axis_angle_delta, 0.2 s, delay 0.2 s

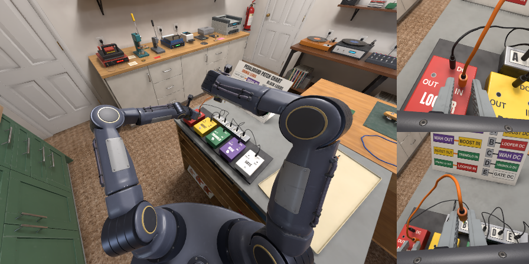R 638 -55 288, 67 -30 -68, -40 -91 1, 13. L 700 97 92, 66 -37 -65, -49 -87 0, 25. Base. Camera 51 11 687, 64 8 -77, 12 -99 0

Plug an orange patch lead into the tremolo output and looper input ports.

right position: -2.7 -0.7 -6.7; rotation: 0.10 0.17 0.98 8.8; gripper: 0.0
left position: -3.8 2.4 5.4; rotation: 0.01 1.00 -0.03 0.1
base: 0.0 0.0 0.0
